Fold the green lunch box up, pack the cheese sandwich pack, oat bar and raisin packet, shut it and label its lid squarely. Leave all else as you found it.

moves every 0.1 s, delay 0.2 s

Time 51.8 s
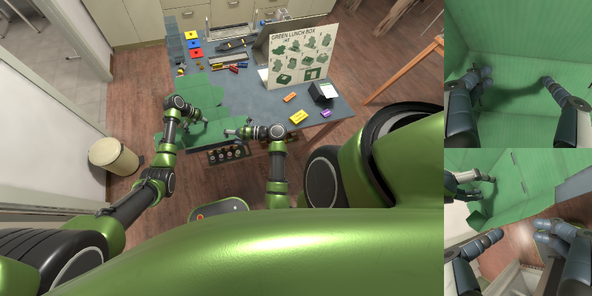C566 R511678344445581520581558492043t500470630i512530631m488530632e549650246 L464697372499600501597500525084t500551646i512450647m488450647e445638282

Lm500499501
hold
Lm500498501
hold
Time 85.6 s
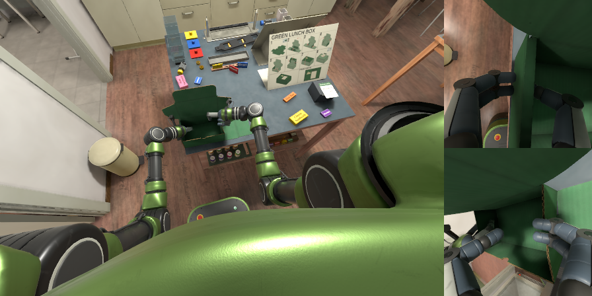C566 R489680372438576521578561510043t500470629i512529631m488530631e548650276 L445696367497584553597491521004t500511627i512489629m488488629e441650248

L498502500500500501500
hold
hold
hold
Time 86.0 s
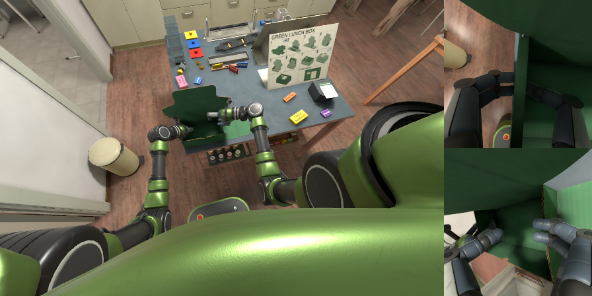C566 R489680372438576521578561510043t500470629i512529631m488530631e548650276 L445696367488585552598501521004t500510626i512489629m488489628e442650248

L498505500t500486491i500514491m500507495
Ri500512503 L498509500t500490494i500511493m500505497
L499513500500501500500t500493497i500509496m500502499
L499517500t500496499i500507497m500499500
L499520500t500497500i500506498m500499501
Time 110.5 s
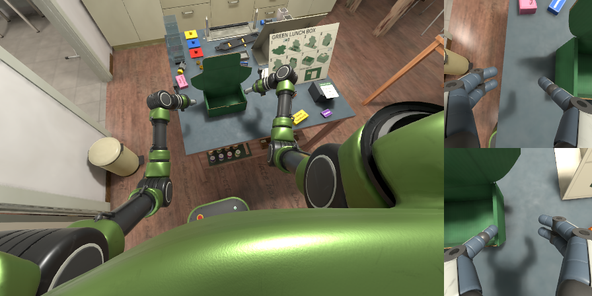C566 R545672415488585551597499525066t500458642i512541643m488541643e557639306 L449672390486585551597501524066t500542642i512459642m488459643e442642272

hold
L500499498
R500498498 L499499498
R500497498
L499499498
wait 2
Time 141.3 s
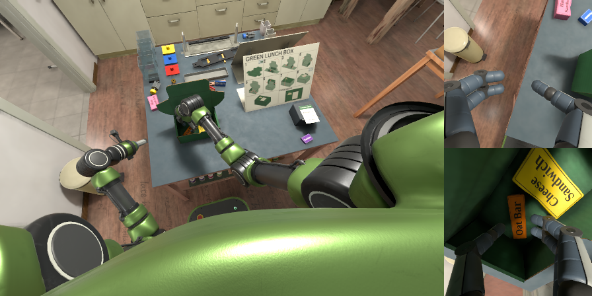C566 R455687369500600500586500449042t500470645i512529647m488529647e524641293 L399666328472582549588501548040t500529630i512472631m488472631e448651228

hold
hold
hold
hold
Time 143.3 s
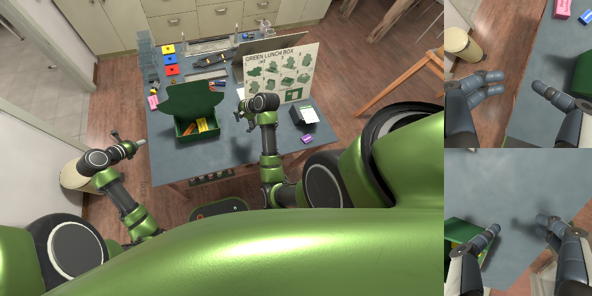C566 R531673362499600500571501430058t500462645i512537647m488537647e549650271 L399666329472582549588501548040t500529630i512472631m488472631e447651228

R588501493500508499500
R588501492500508499500
R588501492500508500500
R588501493500509500500
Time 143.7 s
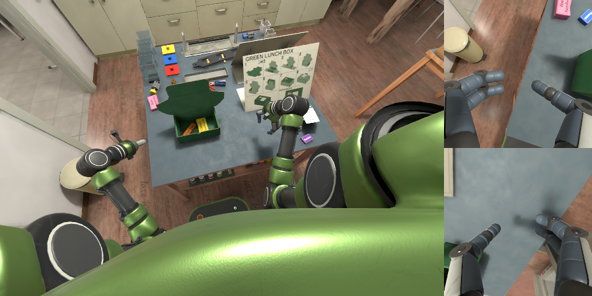C566 R558673360499600500565501424058t500462646i512537647m488537647e552651268 L399666329472582549588501548040t500529630i512472631m488472631e447651228

R588501493500509499500
R588502493499508499500
R587502493500508499500
R581501493500507499500
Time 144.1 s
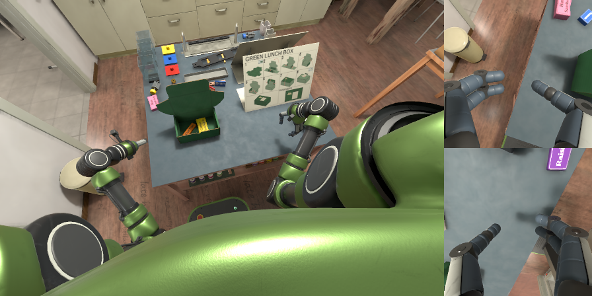C566 R585674358499600500558501418058t500462645i512537647m488537647e556650272 L398666329472582549588502548040t500529630i512472631m488472631e447651228

R572501494500507499500
R556500494
R540502496500504499500
R523511497
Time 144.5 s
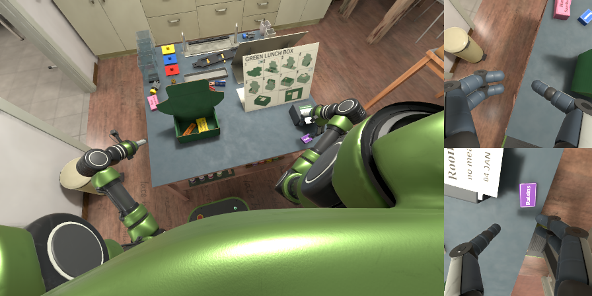C566 R610675356499600500551501414058t500462646i512537647m488537647e565648279 L398666329472582549588502548040t500529630i512472631m488472631e447651228

R511523498
R504533498
R501535499
R499527499
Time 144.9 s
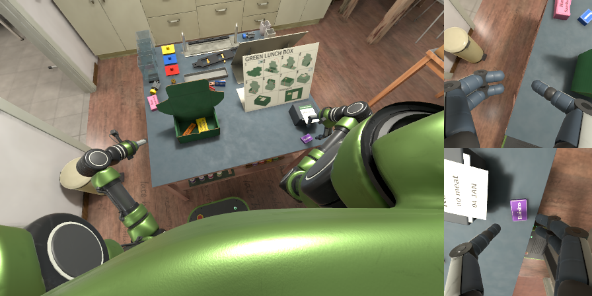C566 R618679355499600500549500413058t500462645i512537647m488537647e569647281 L398666329472582549588502548040t500529630i512472631m488472631e447651228

hold
hold
hold
hold
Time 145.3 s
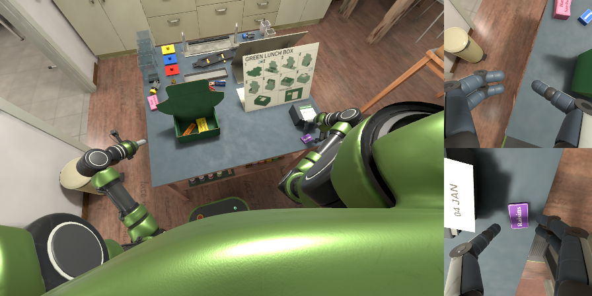C566 R618687355500600500549500413058t500462646i512537647m488537647e568647279 L398666329472582549588502548040t500529630i512472631m488472631e447651228

R500499499
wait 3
R499499499
hold
hold
R501510499
R502520500500501500500
R502528500
R501528500
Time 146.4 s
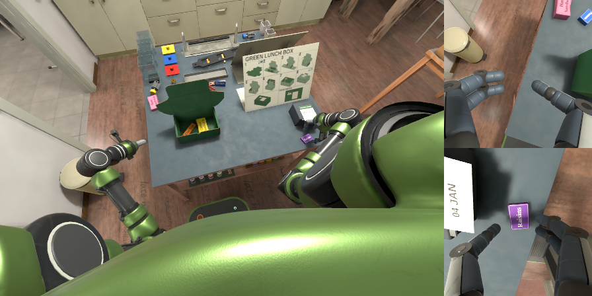C566 R618689355500600500549500413058t500462645i512537647m488537647e567648279 L398666329472582549588502548040t500529630i512472631m488472631e447651228

R500520499
hold
R501505500
hold
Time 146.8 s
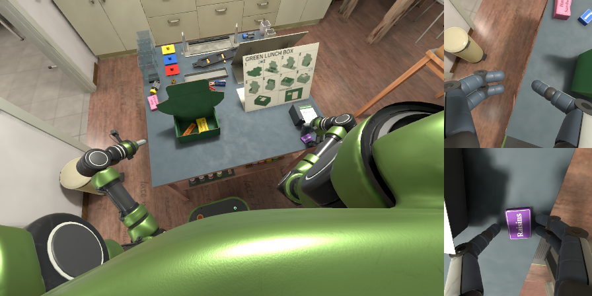C566 R618697356500600500549500413058t500461645i512537647m488537647e567648278 L399666329472582549588502548040t500529630i512472631m488472631e447651229

hold
Rt500504500i500496500m500496500
Rt500505500i500495500m500495500
Rt500505500i500495500m500495500
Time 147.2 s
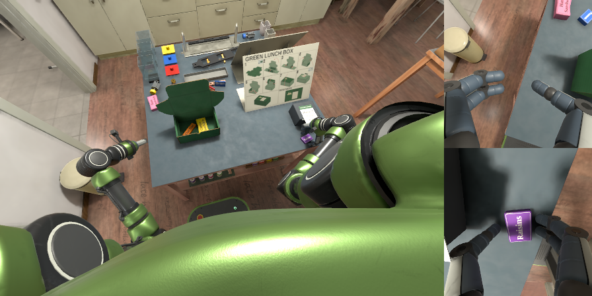C566 R618697356500600500548500413058t500462645i512537647m488537647e567648278 L398666329472582549588502548040t500529630i512472631m488472631e447651228

Rt500505500i500495500m500495500
Rt500505500i500495500m500495500
Rt500505500i500495500m500495500
Rt500505500i500495500m500495500
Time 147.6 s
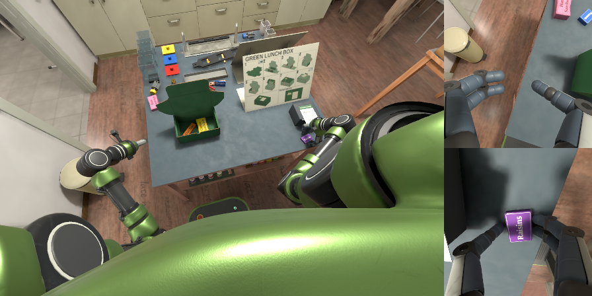C566 R618697356500600500548500412046t500468646i512531647m488531647e567648278 L398666329472582549588502548040t500529630i512472631m488472631e447651228

Rt500505500i500495500m500495500
Rt500501500i500499500m500499500
Rt500504499i500497499m500497499
Rt500505498
Rt500506498i500496499m500496499
Rt500505499
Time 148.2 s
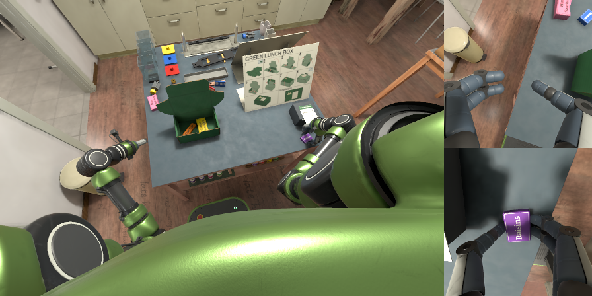C566 R618697356500600500548500412039t500472646i512527647m488527647e567648278 L398666329472582549588502548040t500529630i512472631m488472631e447651228

Rm500495499
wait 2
R501487493
R500474489
R489464488500497499500
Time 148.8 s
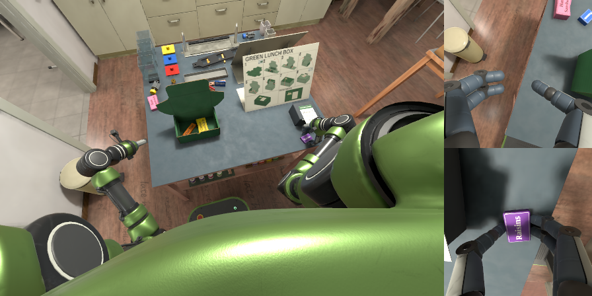C566 R618697356500600500548500412038t500472645i512527647m488527647e567648278 L398666329472582549588502548040t500529630i512472631m488472631e447651228

R474462491501492499500
R455465497501487499500
R441469503502483499500
R432473506502481498500
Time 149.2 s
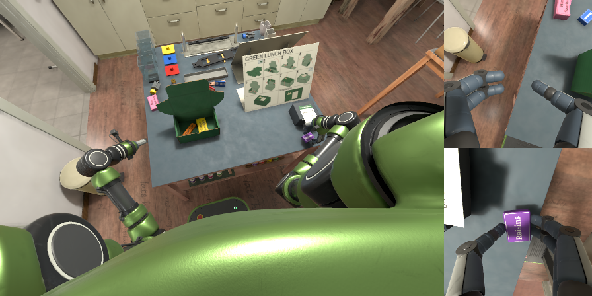C566 R614687353501600501552500415038t500472645i512527647m488527647e565648277 L398666329472582549588502548040t500529630i512472631m488472631e447651228

R428475508502480498500
R427475508503480498500
R427475508502480499500
R427475508503480499500
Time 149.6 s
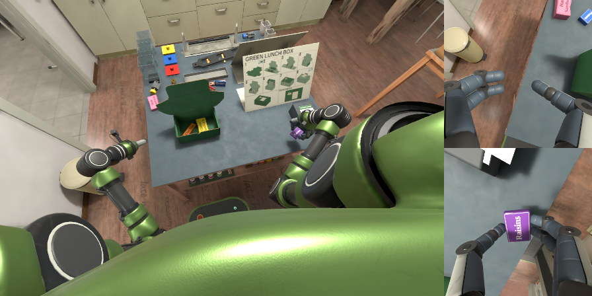C566 R594679355503600503568500426038t500472645i512527647m488527647e559650273 L398666329472582549588502548040t500529630i512472631m488472631e447651228

R427476508502480499500
R427477508503480499500
R426479509503479499500
R425482509503479499500
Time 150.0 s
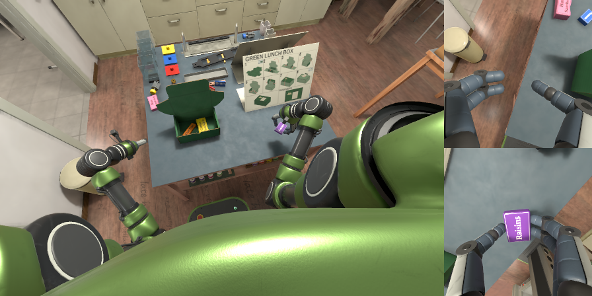C566 R572672358504600506582500443038t500472645i512527647m488527647e555650271 L398666329472582549588502548040t500529630i512472631m488472631e447651228

R425485509502480499500
R424490509502480500500
R424494509503481500500
R424498509503481501500
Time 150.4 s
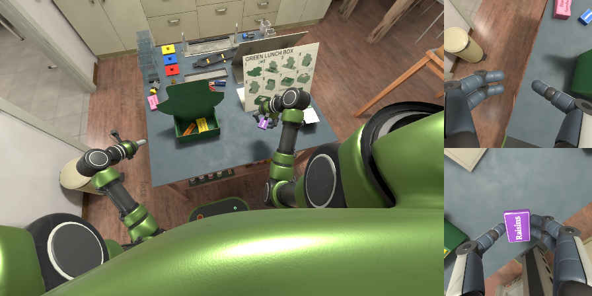C566 R549666361504599510592500462038t500472645i512527647m488527647e552650272 L399666329472582549588502548040t500529630i512472631m488472631e447651228

R424502509503482501500
R424504509503482501500
R424507509503482501500
R424507509504481501500
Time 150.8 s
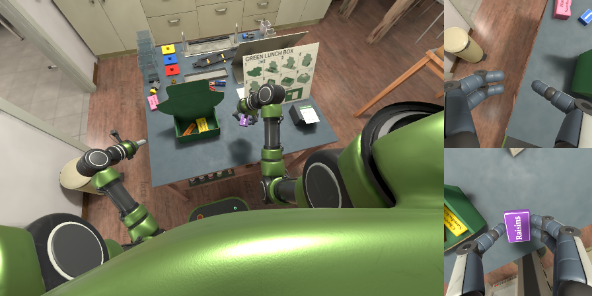C566 R525666364502599513598500481038t500472645i512527647m488527647e549650276 L399666329472582549588502548040t500529630i512472631m488472631e447651228

R424507509504481501500
R424507509504481501500
R425507509503482500500
R431507508503483500500
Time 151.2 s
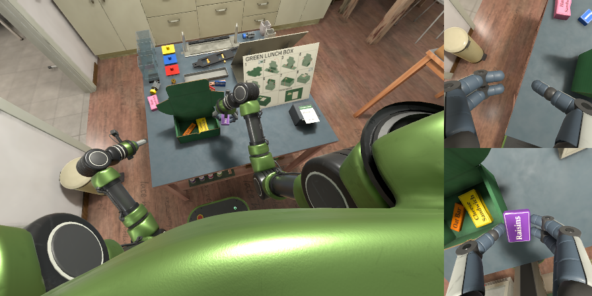C566 R502668367499599517600500501038t500472645i512527647m488527647e544648282 L399666329472582549588502548040t500529630i512472631m488472631e447651228

R439506507503485500500
R452504505502489501500
R466503504502492501500
R480501502501495501500
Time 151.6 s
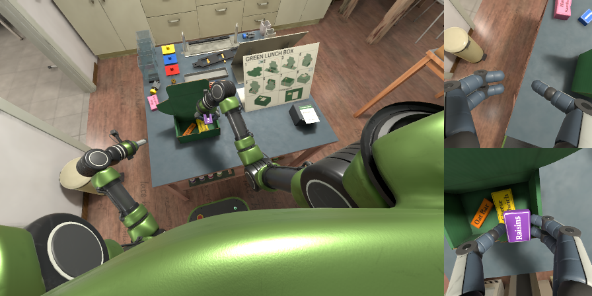C566 R480670370497598519598499519038t500472645i512527647m488527647e537645289 L399666329472582549588502548040t500529630i512472631m488472631e448651228

hold
hold
hold
hold
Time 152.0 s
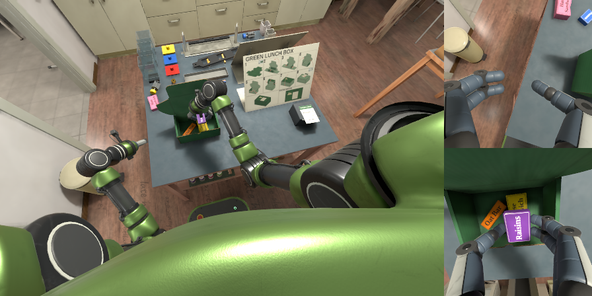C566 R473671371495598520597500525038t500472645i512527647m488527647e533644292 L399666328472582549588502548040t500529630i512472631m488472631e448651228

R499508503
R499517506
R499530507500499500500
R499537504
R500537501
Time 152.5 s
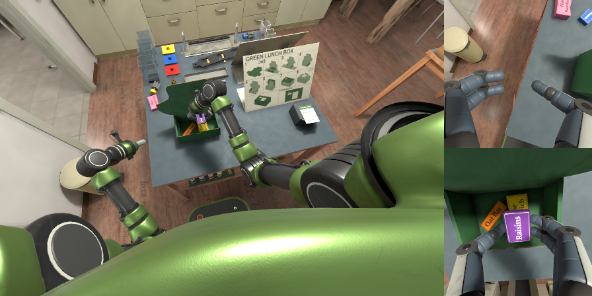C566 R473673372495598520597500525038t500472645i512527647m488527647e533644293 L399666329472582549588502548040t500529630i512472631m488472631e448651228

R500533499
R501528499
R501524499
R501517499
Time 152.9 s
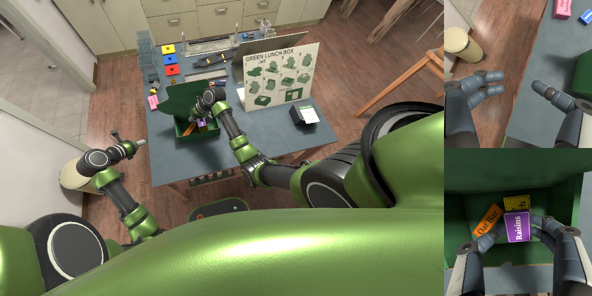C566 R473684373495598520597500526038t500472645i512527647m488527647e534644292 L399666328472582549588502548040t500529630i512472631m488472631e447651228

hold
hold
hold
hold
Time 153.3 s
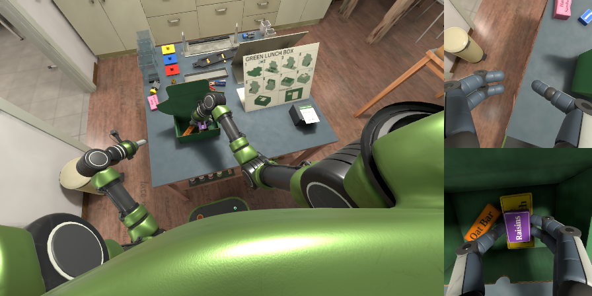C566 R473690373495598520597500526038t500472645i512527647m488527647e534644291 L399666328472582549588502548040t500529630i512472631m488472631e447651228

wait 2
Rt500502500i500498500m500498500
Rt500500499i500499500m500499500
Rt500499500i500502500m500502500
Rt500497500i500503500m500503500
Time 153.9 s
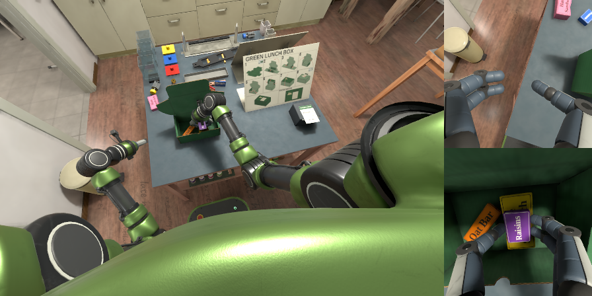C566 R473691373495598520597500526039t500472646i512527647m488527647e534644291 L399666329472582549588502548040t500529630i512472631m488472631e447651228

Rt500496500i500504500m500504500
Rt500495500i500505500m500505500
hold
hold
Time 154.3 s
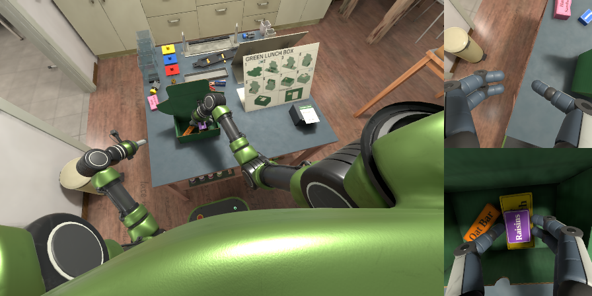C566 R473691373495598520597500526045t500468645i512531647m488530647e534644291 L399666329472582549588502548040t500529630i512472631m488472631e447651228

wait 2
R500495499
R500486499
R501475499
R501466498
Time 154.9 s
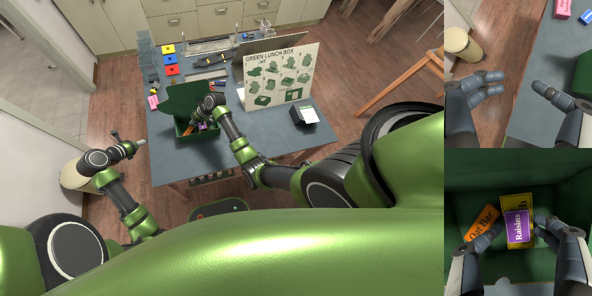C566 R473690373495598520597500525051t500465645i512534647m488533647e534644291 L399666328472582549588502548040t500529630i512472631m488472631e447651228

R502459496
R502453494
R502458493
R502471495
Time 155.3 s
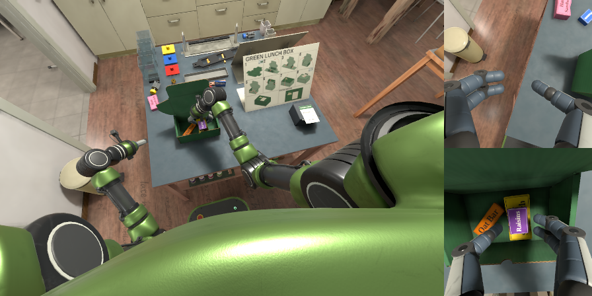C566 R473680373495598520597500526051t500465645i512534647m488533647e534644292 L399666328472582549588502548040t500529630i512472631m488472631e448651228

hold
hold
hold
hold
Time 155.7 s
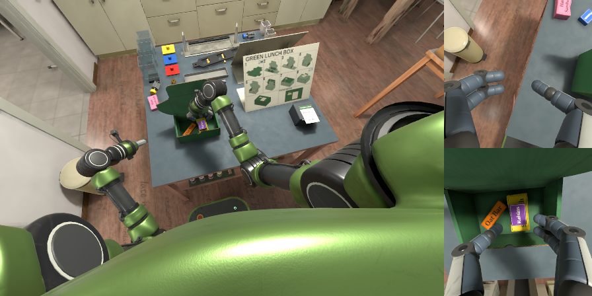C566 R473671371495598520597500526051t500465645i512534647m488533647e533644293 L399666329472582549588502548040t500529630i512472631m488472631e448651228

hold
Lt500506505i500495505m500495505
Lt500520514i500481514m500481514
Lt500536516i500465516m500465516
Lt500535510i500462509m500462509
hold
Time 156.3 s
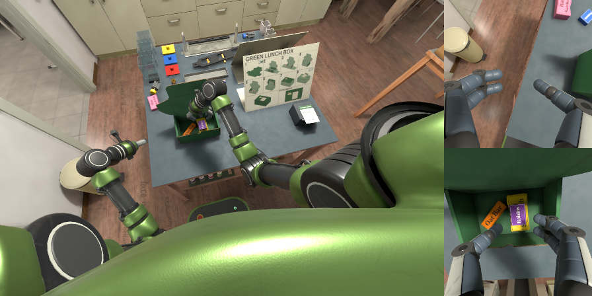C566 R473671371495598520597500526051t500465645i512534647m488533647e533644293 L399666329472582549588502548055t500537636i512465637m488465637e448651228

Lt500513499i500488499m500488499
Lt500506499
hold
R499498498501499500500t500504500i500495500m500496500 L502500500t500496499i500505500m500505500
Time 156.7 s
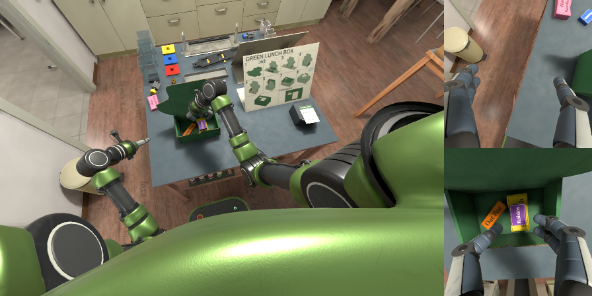C566 R473671371495598520597500526051t500465645i512534647m488533647e533644293 L399666328472582549588502548126t500572646i512427646m488427647e448651228

R495489497507491498500t500505500m500495500 L506501503501501500500t500488500i500513500m500512500
R489478496513482496500t500505500i500495500m500495500 L512502507501502499500t500488500i500512500m500512500
R485470495518475494500t500505500i500495500m500495500 L517502510501503498500t500489500i500511500m500511500
R483466494521472493500t500508499i500493499m500494499 L519503511500503498500t500489500i500512500m500511500
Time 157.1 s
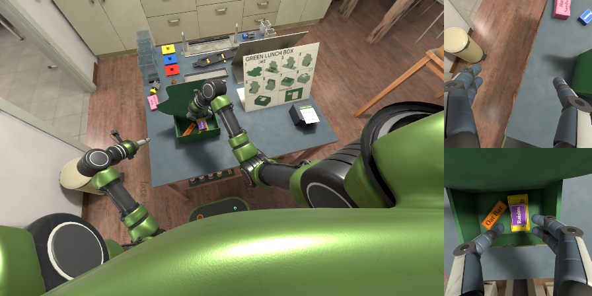C566 R472670371495597523596498529044t500469645i512530647m488530647e533644293 L399666329472582550588501547115t500567646i512435647m488435647e448651228

R482465494522471493500t500502500i500498500m500498500 L520503512500503498500t500489500i500512500m500511500
R482465494522470493500 L520503512500503498500t500489500i500512500m500511500
R483464494522470493500 L520503512500503497500t500489500i500512500m500511500
R483465494522470493500 L520503512501504497500t500489500i500512500m500512500
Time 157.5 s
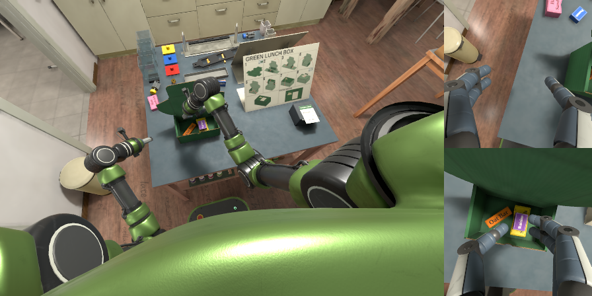C566 R467660370492591542582483554034t500474645i512525647m488525646e530643292 L405667333475583550589500545087t500553646i512449647m488448647e447651228

R483465496522470493500 L521503512501504497500t500489500i500512500m500512500
R484466499522470493500 L520503512501504498500t500489500i500512500m500512500
R484467503522470493500 L520503512500503498500t500488500i500512500m500512500
R485467508523471493500 L520504512500503498500t500488500i500511500m500512500
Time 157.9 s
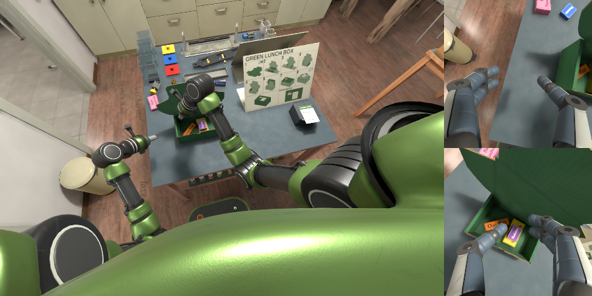C566 R461649369482579558560462571035t500473645i512526647m488526647e527643291 L411669337480583552591497541060t500540646i512463647m488462647e446651229

R486468515524472493500 L520504512500503497500t500494500i500505500m500505500
R487469520524472493500 L520503512501504497500t500494500i500504500m500506500
R488472522523474493500 L520503512501504497500t500492498i500506499m500506499
R490476521520477494500 L520503512t500497500i500502500m500503500
